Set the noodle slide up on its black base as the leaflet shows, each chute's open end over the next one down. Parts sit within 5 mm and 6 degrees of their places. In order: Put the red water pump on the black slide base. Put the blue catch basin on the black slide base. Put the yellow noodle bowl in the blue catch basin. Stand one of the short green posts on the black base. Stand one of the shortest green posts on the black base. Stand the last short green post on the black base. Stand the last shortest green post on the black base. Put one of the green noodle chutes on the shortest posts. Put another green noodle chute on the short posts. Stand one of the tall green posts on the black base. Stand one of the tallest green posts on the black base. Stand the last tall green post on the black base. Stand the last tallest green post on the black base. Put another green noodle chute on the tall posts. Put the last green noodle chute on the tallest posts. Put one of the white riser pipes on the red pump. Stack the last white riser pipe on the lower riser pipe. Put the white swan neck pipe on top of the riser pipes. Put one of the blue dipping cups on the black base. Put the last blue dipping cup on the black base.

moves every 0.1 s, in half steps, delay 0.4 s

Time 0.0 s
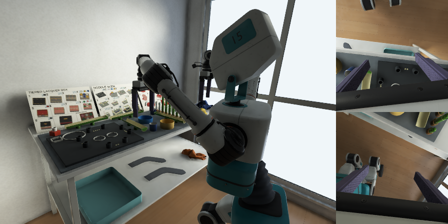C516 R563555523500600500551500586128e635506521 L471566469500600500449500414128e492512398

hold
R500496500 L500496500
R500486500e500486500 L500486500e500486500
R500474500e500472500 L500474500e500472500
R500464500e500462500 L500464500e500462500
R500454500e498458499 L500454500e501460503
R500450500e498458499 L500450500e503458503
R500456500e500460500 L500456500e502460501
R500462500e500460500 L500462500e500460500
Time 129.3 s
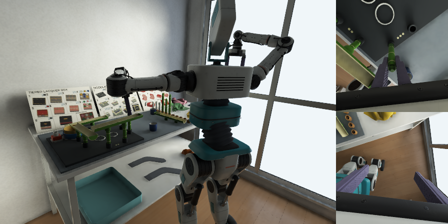C516 R627516580500600500594500533128e681468531 L443583514517598504476500597019e446525438

L500510500
L500510500
L500510500
L500510500
L500510500
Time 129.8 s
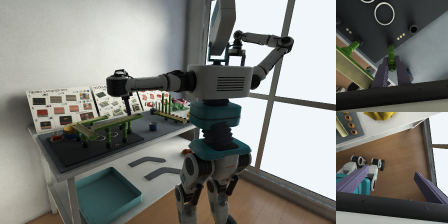C516 R627516580500600500594500533128e681468531 L443586514517598504476500597019e446525438

L500506500
hold
hold
L500500500
hold
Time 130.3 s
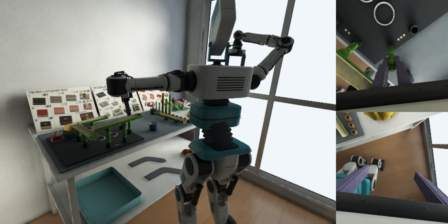C516 R627516580500600500594500533128e681468531 L443588514517598504476500597019e446525438

hold
hold
L500500500500500500515
hold
hold
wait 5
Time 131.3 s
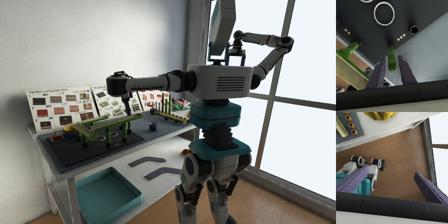C516 R627516580500600500594500533128e681468531 L443588514517598504476500597034e446525438

hold
hold
L500478500500500500506
L500456500
L500438500
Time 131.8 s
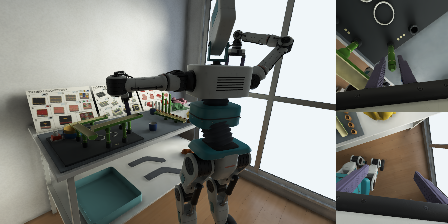C516 R627516580500600500594500533128e681468531 L443588514517598504476500597034e446525438

L501428503
L508434512500502500500
L517448528499508502500
L531464553498514506500
L546474574498520506500
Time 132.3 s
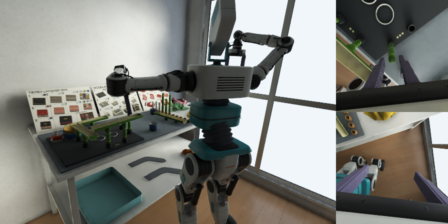C516 R627516580500600500594500533128e681468531 L443575515517598505476500597040e445524439

L552480582499524508500
L553484585499524508500
L552484587500524506500e488470603
L551484589502524507500e497466602
L552486587503524508500
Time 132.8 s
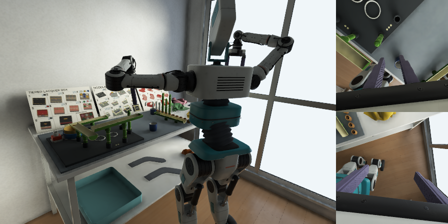C516 R627516580500600500594500533128e681468531 L453565530512599501491500600040e439520458

L554488587503524508500
L554488587502524507500
L554490587502524507500
L551490589503524508500
L551492589505524508500
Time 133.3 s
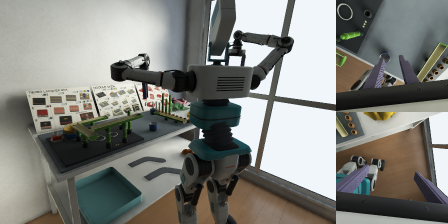C516 R627516580500600500594500533128e681468531 L468561554505600499514500599040e439512487

L553494589505524508500
L553494589503524508500
L553496589506524507500
L553498589506524507500
L553500589506524507500
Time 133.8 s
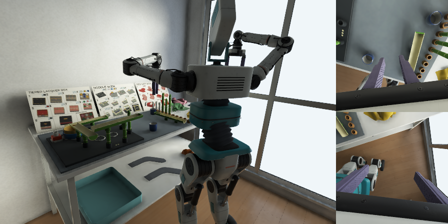C516 R627516580500600500594500533128e681468531 L483558579497600501537500593040e450507514

L553502591506524507500
L553504591508524507500
L551506590508524507500
L544514579506522507500
L537524566507518505500
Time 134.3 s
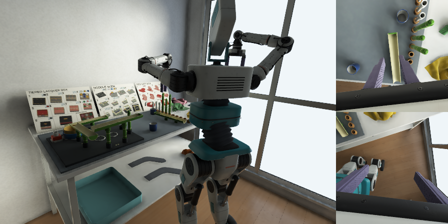C516 R627516580500600500594500533128e681468531 L497558602492600505556500583040e465505531

L521538540506510502500
L506550517504504501500
L498560506
L497562501
L500556500
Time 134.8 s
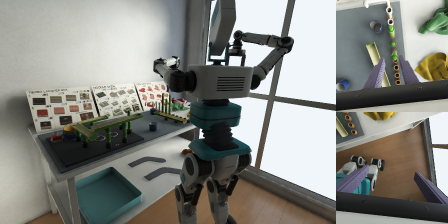C516 R627517580500600500594500533128e681468531 L510564623488599511571501570040e490507546

L500542500
L500522500
hold
hold
hold
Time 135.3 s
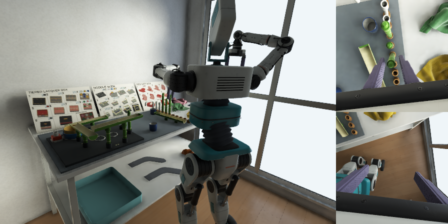C516 R627516580500600500594500533128e681468531 L510578624488598512572500570040e488514547

L500500500500500500460
hold
hold
hold
hold
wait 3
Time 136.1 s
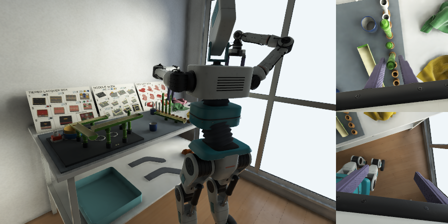C516 R627516580500600500594500533128e681468531 L510579624488598513571500570020e488515547

L500478500
L498454499
L491442495
L479442483
L454452465
L432462448
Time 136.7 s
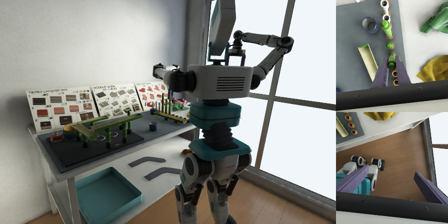C516 R627516580500600500594500533128e681468531 L510575624488598513572500570019e488513546

L421472439
L416482433
L416490433e423490434
L416494435
L416498435
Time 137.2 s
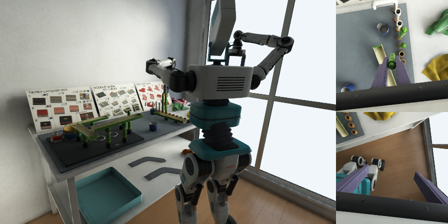C516 R627516580500600500594500533128e681468531 L495562613488598513572500570019e472507537

L414498434
L414498434
L415498433
L416498433
L416498435
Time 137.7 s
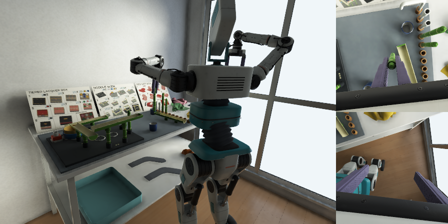C516 R627516580500600500594500533128e681468531 L474561596488598513572500570019e455506521

L416498435
L414498434
L414498434
L414498434
L416500435
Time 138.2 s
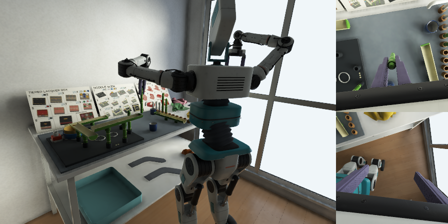C516 R627516580500600500594500533128e681468531 L450560578488598513572500570019e442509500

L416502435
L416504435
L414504434
L415506433499500502500
L416508433
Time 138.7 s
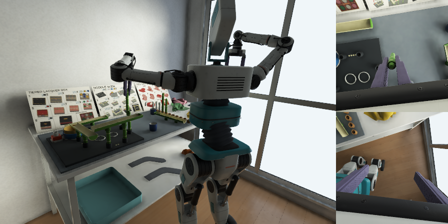C516 R627516580500600500594500533128e681468531 L426560560488598513572500570019e438514480

L417512438
L424516443
L446524458
L471530476
L488520491
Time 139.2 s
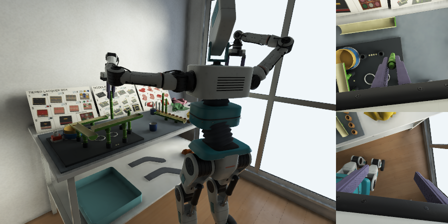C516 R627516580500600500594500533128e681468531 L400562539488598513572500570019e438518465

hold
hold
hold
L500500500
L500502500
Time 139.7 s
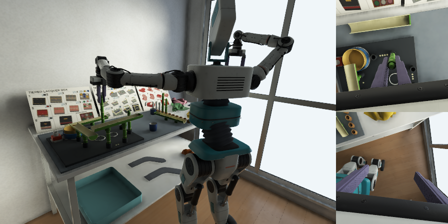C516 R627516580500600500594500533128e681468531 L392567533487598513572500570019e438519462

L498504499
L498508499498500499500
L500510500
L502512501
L500510500
L500510500
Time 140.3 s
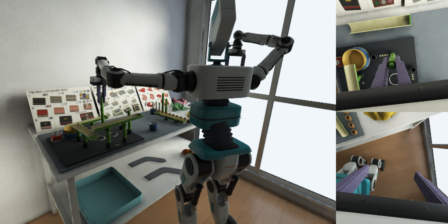C516 R627516580500600500594500533128e681468531 L392568533488598512572501570019e438519462

L500512500
L500512500
L501510498
L501510498
L500510500
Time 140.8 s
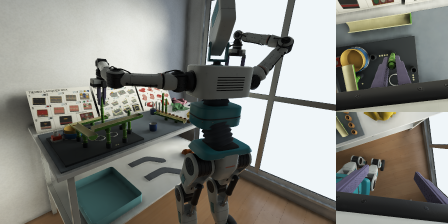C516 R627516580500600500594500533128e681468531 L392571533488599512572500570019e438520462

L500512500
L500512500
L500510500
L500510500
L500508500
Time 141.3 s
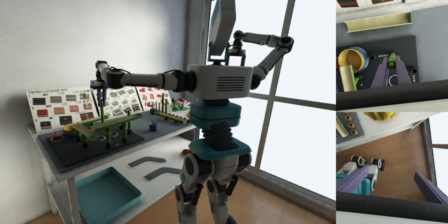C516 R627516580500600500594500533128e681468531 L392574533488599512572500570019e438520461

hold
L498504499
hold
L500500500
hold
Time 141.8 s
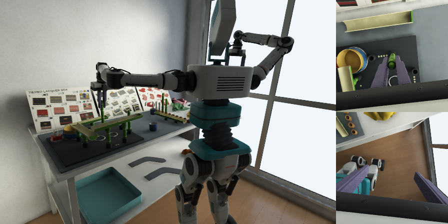C516 R627516580500600500594500533128e681468531 L392576533487598512572501570019e438521461

hold
hold
hold
L500500500500500500515
hold
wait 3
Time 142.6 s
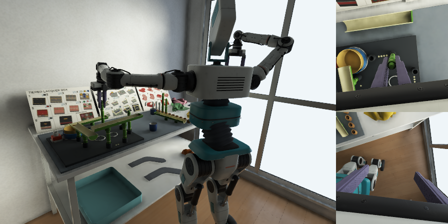C516 R627516580500600500594500533128e681468531 L392576533487599512572501570019e438521461

hold
hold
hold
hold
hold
